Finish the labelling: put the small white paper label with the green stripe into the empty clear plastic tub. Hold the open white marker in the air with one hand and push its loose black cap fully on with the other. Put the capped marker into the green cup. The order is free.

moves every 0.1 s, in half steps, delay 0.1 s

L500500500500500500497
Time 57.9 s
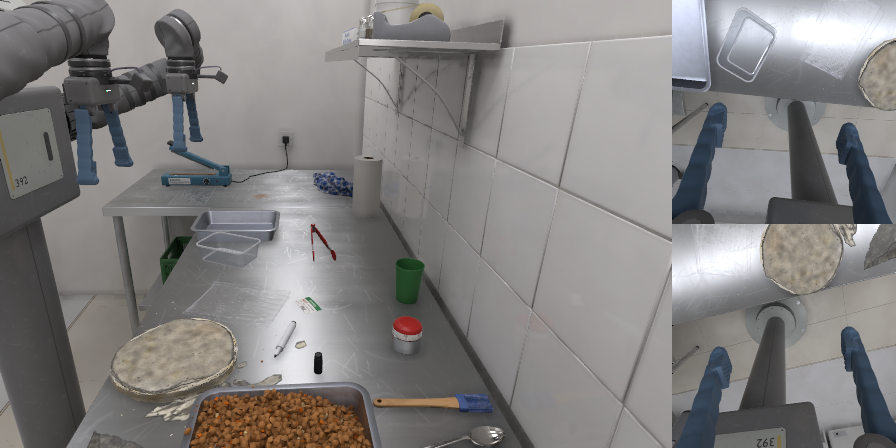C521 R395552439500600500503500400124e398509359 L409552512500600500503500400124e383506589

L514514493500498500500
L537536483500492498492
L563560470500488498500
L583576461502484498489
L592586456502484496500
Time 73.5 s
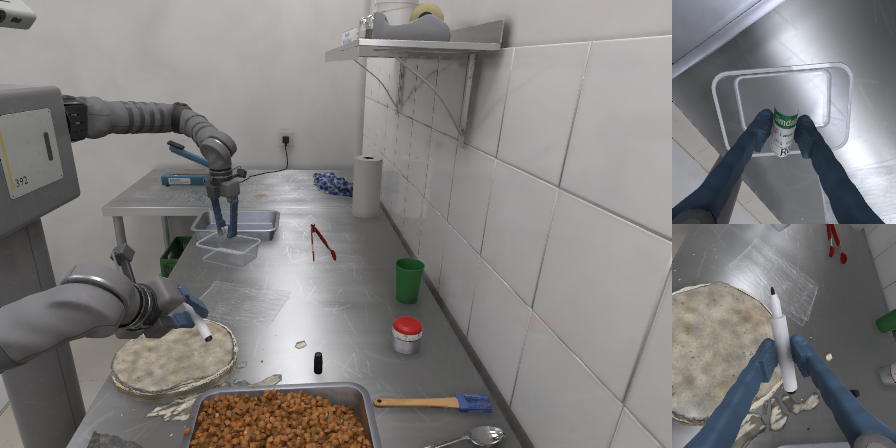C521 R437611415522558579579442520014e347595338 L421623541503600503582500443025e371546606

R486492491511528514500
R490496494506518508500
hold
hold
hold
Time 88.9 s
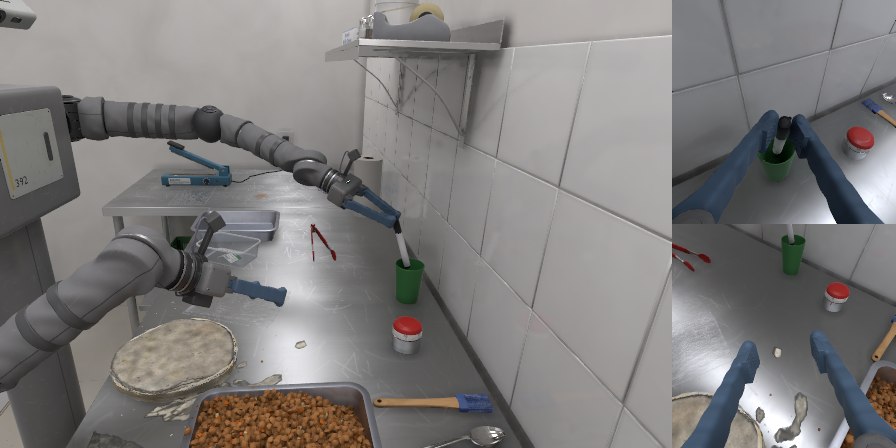C521 R471602421562553558575480437059e361609360 L539592489583538460452513413014e412544549

L512592498500498500531
L506558500
L504530498
hold
hold
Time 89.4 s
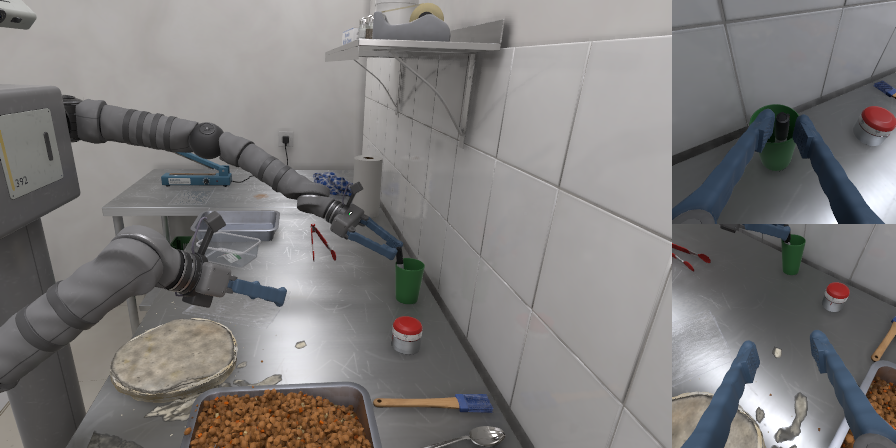C521 R471602421562553558575480437059e361609360 L541610488583538460452512413035e413552537

L500500500
hold
hold
hold
hold
hold
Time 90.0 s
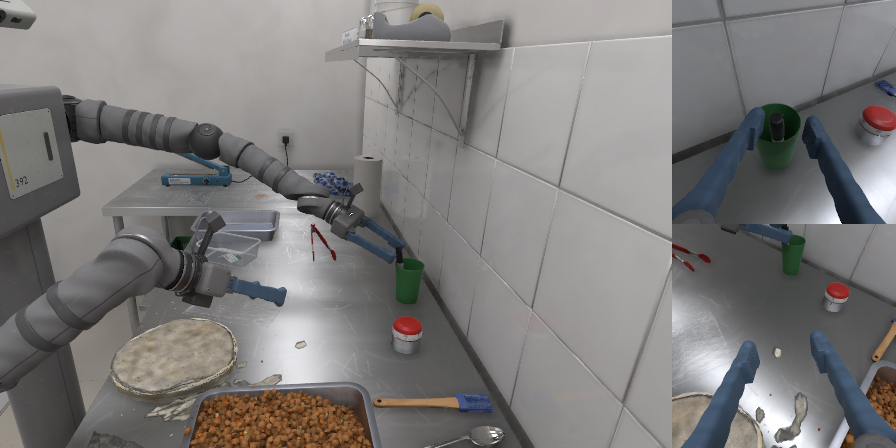C521 R471602421562553558575480437059e361609360 L541610488583539460453513413045e413553536

L488502504500500502508
L478494509
L470482513
L471470515500502498500e475536585
L469466517500502498510e475530579
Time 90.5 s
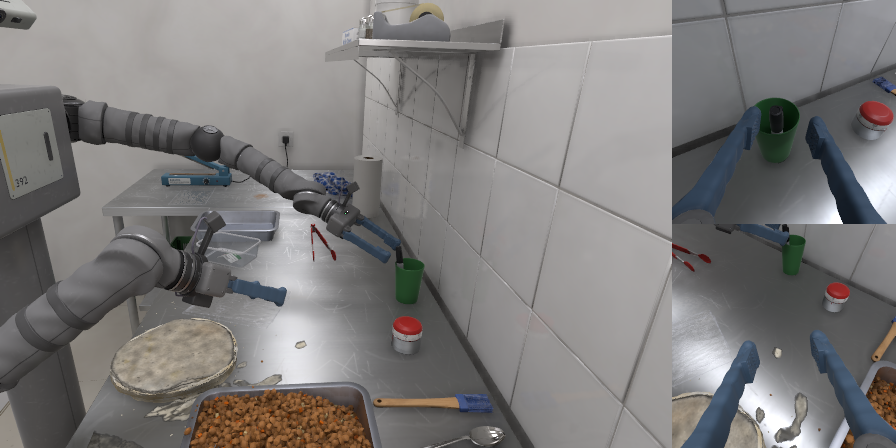C521 R471602421562553558575481437059e361609360 L538610490583540461453512413053e412556545

L449456526
L427442537500500498507
L420436543
L427442537
L451464522
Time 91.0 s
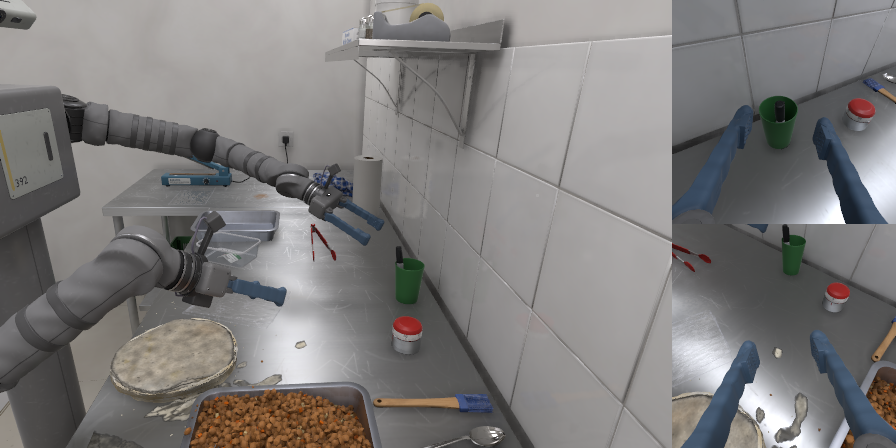C521 R471602421562552558575481437059e361609360 L525599497583539461453513413070e403561566

L474484509
hold
hold
hold
hold
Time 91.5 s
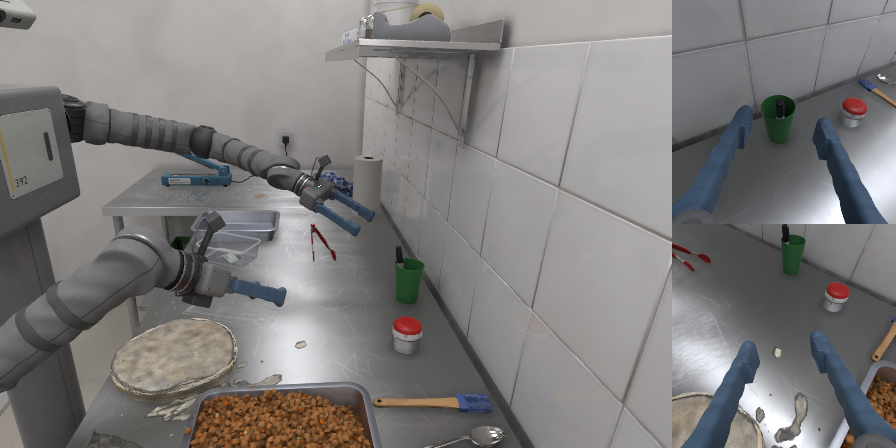C521 R471602421562553558575480437059e361609360 L521595498583539460452513413070e400560574

hold
hold
hold
hold
hold
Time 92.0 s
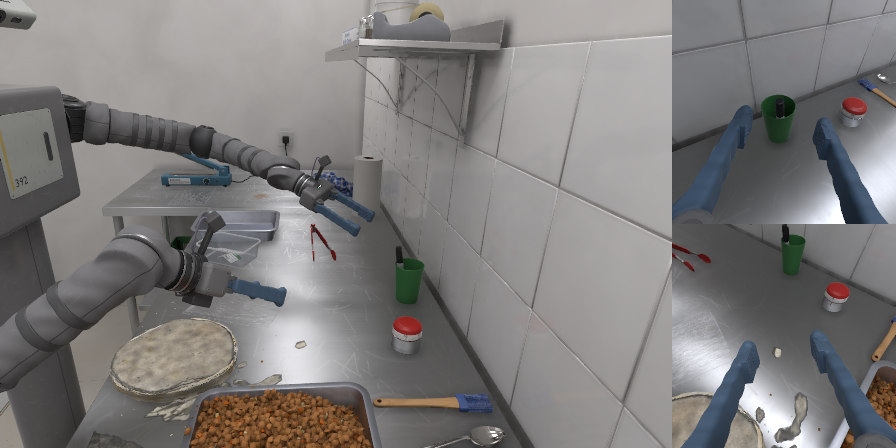C521 R471602421562553558575480437059e361609360 L521596498583539460452513413070e400560574

done
